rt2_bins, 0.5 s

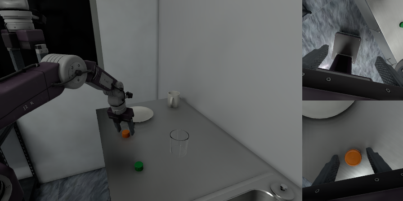R 632 -149 29, 27 2 -96, 7 -100 0, 64. L 343 -31 366, 0 0 -100, 0 -100 0, 110. Camera 24 -574 525, 83 38 -41, 42 -91 -1

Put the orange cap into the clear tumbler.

0 128 128 128 128 128 128 193 128 128 128 128 128 128 0
